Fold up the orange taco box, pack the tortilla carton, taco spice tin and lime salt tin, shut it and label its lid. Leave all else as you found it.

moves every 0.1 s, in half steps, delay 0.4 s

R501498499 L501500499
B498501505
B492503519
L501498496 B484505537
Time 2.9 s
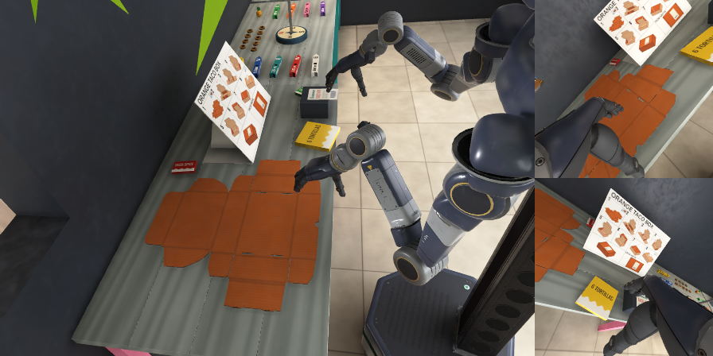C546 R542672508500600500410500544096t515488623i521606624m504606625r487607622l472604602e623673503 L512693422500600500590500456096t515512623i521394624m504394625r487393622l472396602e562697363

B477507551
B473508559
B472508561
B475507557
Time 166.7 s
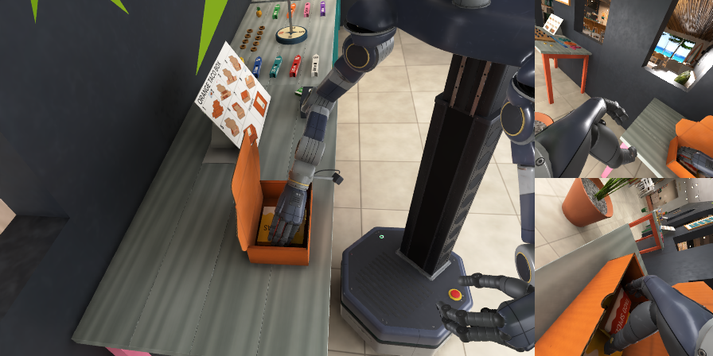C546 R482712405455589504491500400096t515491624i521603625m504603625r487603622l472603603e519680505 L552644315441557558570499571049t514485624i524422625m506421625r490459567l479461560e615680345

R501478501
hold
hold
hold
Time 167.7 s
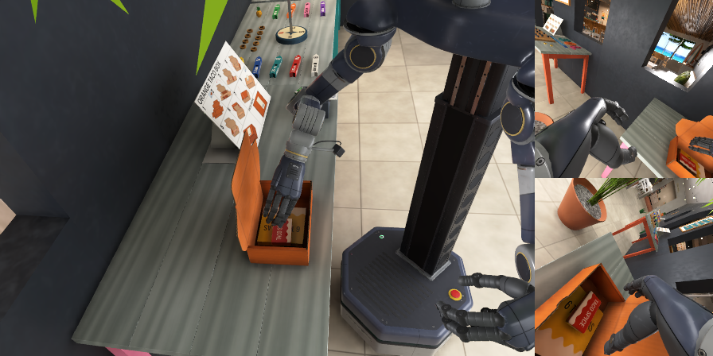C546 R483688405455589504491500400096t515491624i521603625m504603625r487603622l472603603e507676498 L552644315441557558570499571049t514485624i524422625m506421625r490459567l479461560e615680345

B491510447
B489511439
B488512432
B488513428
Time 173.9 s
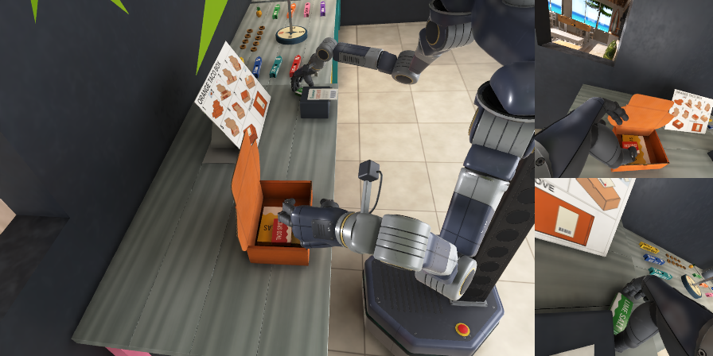C546 R511720590500600500426500567086t515496624i521597625m504597625r488598622l473596607e599674536 L500644367496557582600499505049t514485624i524422625m506421625r490459567l479461560e566680345

Rt500502500i500499500m500499500r500494500
Rt500507500i500499500m500501500r500496500l499501499
Rt500514500i500495500m500499500
Rt500518499i500492500m500496499
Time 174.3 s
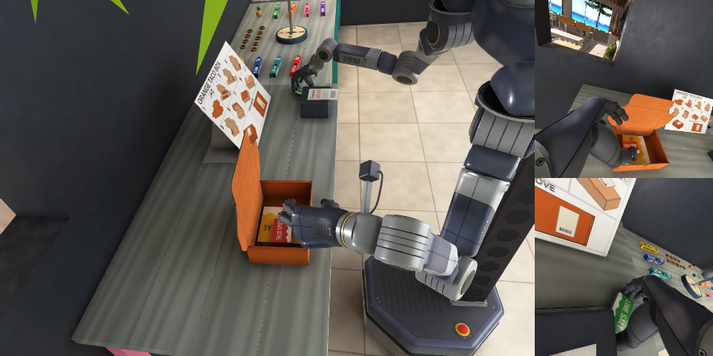C546 R511720589500600500426500567076t515501624i521592626m504592625r488594622l473590609e600674535 L500644366496557582600499505049t514485624i524422625m506421625r490459567l479461560e566680345

Rt500515499i500492500
Rt500517499i500489500m500494500l500497500
Rr500497500
hold
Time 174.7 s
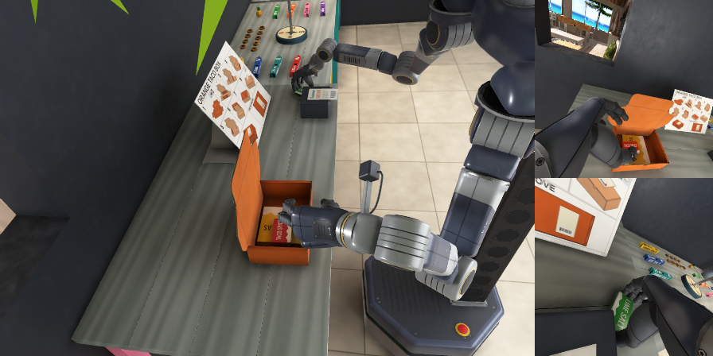C546 R511720589500600500426500567067t516507624i521589625m504589625r488587622l473587609e600674535 L500644366496557582600499505049t514485624i524422625m506421625r490459567l479461560e566680345

R503496500
R503480500
R500456500500498500500
R490430505500492500500
R479414508500486500500
R470410497500480500500e479456538
R469418477499476501500e483460530
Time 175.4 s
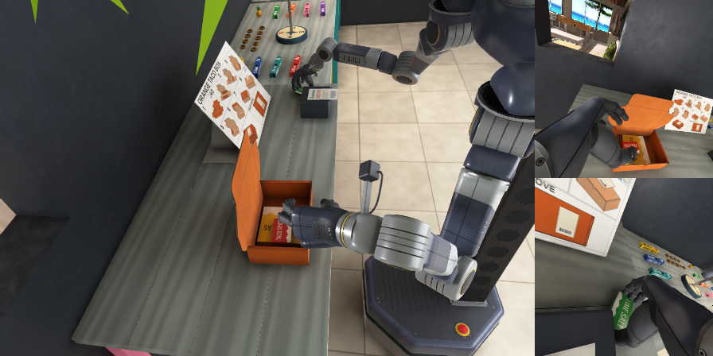C546 R511718589500600500426500567065t515508625i521588626m504588625r487586622l472584609e600674536 L500644366496557582600499505049t514485624i524422625m506421625r490459567l479461560e566680345

R481442441499478501500e496488510
R491464407500484500500e507514490
R499476387500486500500e509524481
R500480383500486500500e508524480
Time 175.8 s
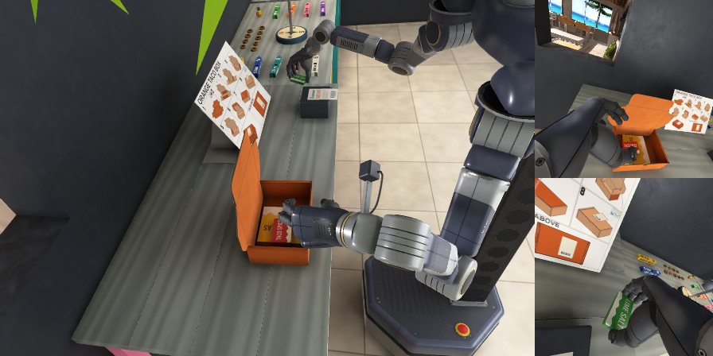C546 R506701590500600500419500559065t515508625i521588626m504588625r487586622l472584609e597667542 L500644366496557582600500505049t514485624i524422625m506421625r490459567l479461560e566680345

R500484380500488500500e501522479
R500482380499488499500e494520480
R500482380499488499500e488516483
R500482380499488499500e483512486
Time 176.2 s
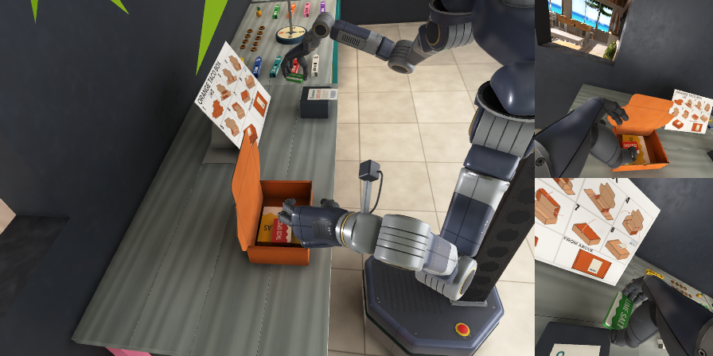C546 R503691572500600500412500547065t515508625i521588626m504588625r487586622l472584609e597668541 L500644366496557582600499505049t514485624i524422625m506421625r490459567l479461560e566680345

R500482380499486501500e478508488
R500482383499486501500e471504490
R500482383499488499500e461500489
R500482383499488499500e453496489
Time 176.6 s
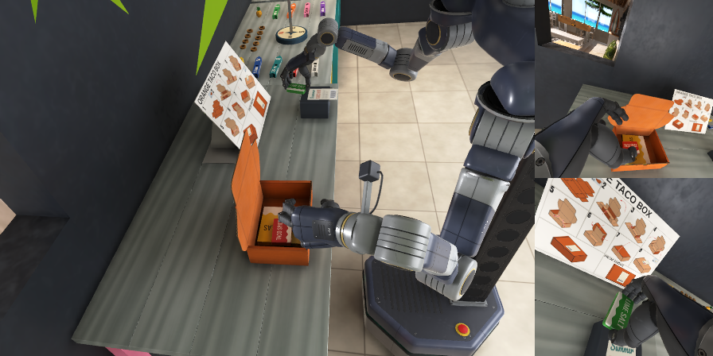C546 R503688545500600501408500538065t515508625i521588626m504588625r487586622l472584609e597673537 L500644366496557582600499505049t514485624i524422625m506421625r490459567l479461560e566680345

R498482381500486500500e446494488
R500482383500486500500e437490485
R500486383499488499500e434488480
R496490384500490500500e430486473
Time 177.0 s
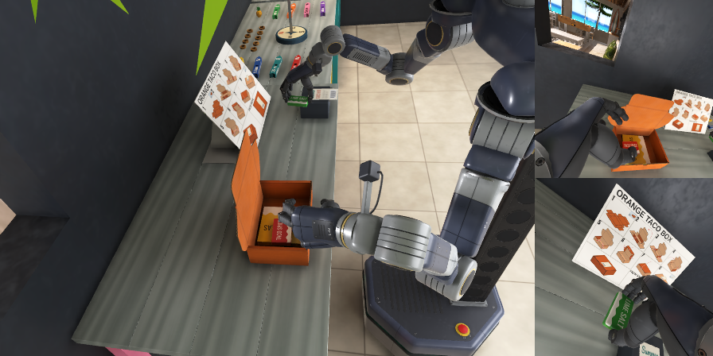C546 R503684519500600500404500529065t515508625i521588626m504588625r487586622l472584609e591674534 L500644366496557582600499505049t514485624i524422625m506421625r490459567l479461560e566680345

R489498386499490501500e429488464
R483510389497492500500e432490456
R476522391e436490449
R472532392500498500500
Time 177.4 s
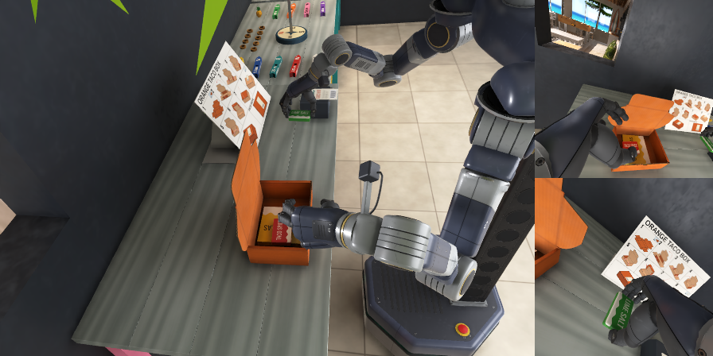C546 R503680492500600500402500519065t515508625i521588626m504588625r487586622l472584609e578672531 L500644366496557582600499505049t514485624i524422625m506421625r490459567l479461560e566680345

R469536395
R466538395
R466538395e454486430
R468538396e458482428
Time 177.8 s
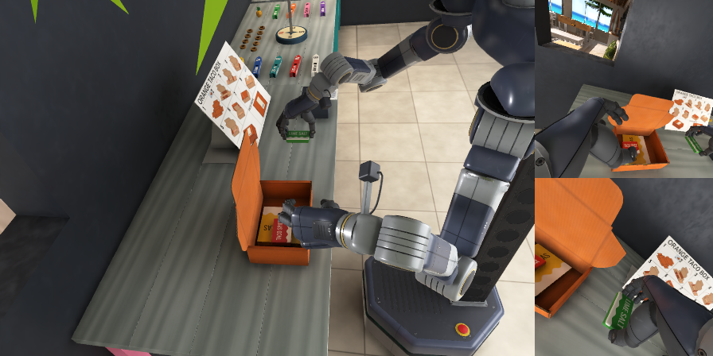C546 R499683466500600500401500514065t515508625i521588626m504588625r487586622l472584609e562669521 L500644366496557582600499505049t514485624i524422625m506421625r490459567l479461560e566680345

R471534408e466484430
R474530422e476486437
R481520447e484488455
R489510471
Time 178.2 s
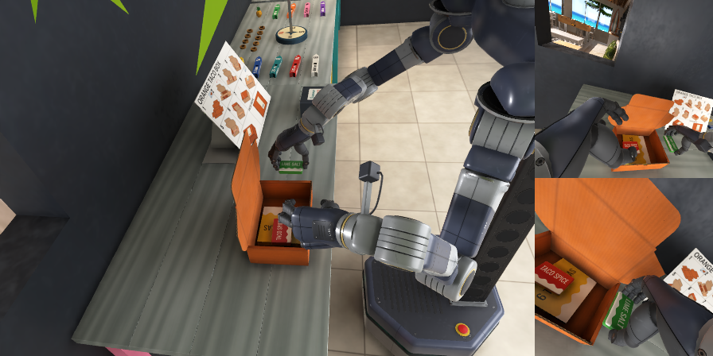C546 R491691442501600500401501513065t515508625i521588626m504588625r487586622l472584609e551667505 L500644366496557582600499505049t514485624i524422625m506421625r490459567l479461560e566680345

R497504489
hold
Ri499489500r501497500
hold
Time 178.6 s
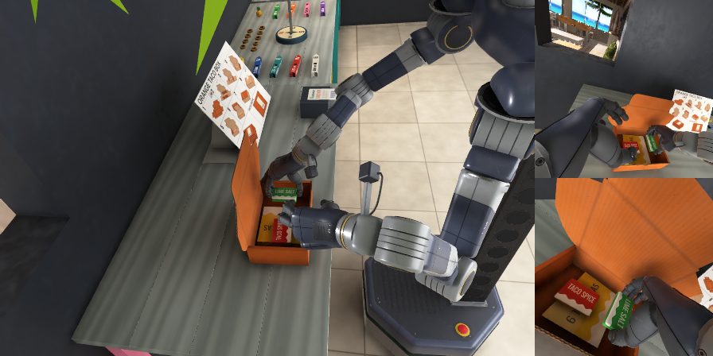C546 R485698424501600501401501513065t515508625i521588626m504588625r487586622l472584609e545663491 L500644366496557582600499505049t514485624i524422625m506421625r490459567l479461560e567680345

hold
hold
R502498504
hold
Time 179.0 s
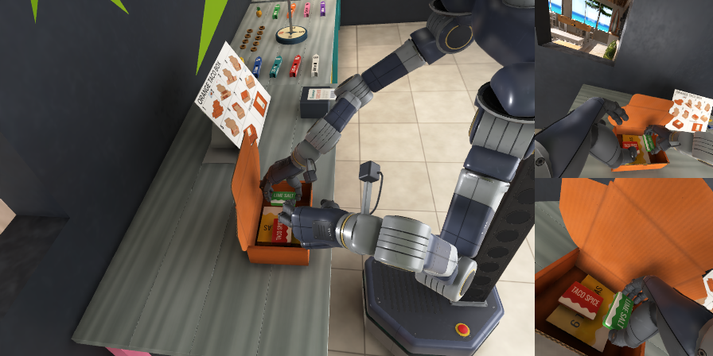C546 R485699423500600500401500513065t515508625i521588626m504588625r488586622l472584609e544663489 L500644366496557582600499505049t514485624i524422625m506421625r490459567l479461560e566680345

hold
R503498503
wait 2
R499524504
R496552507
R497558506
R500552503
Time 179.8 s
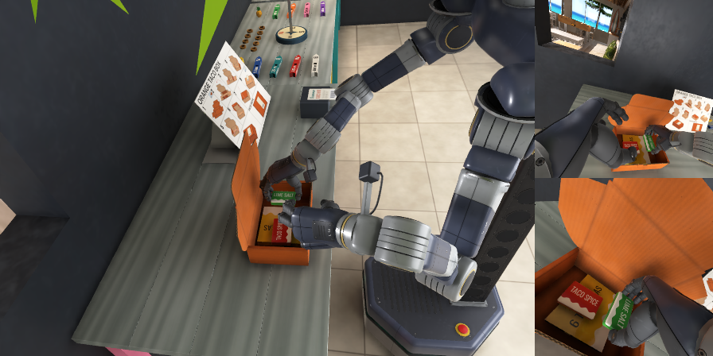C546 R485699423500600500401500513065t515508625i521588626m504588625r488586622l472584609e545663490 L500644366496557582600499505049t514485624i524422625m506421625r490459567l479461560e566680345

R504540501
R503524503t501513499i499492500m500496499r501498500
R501510501t500504500i500497500m500499500r500499500
R501502501t500499500i500501500m500501500r500501500l500501500
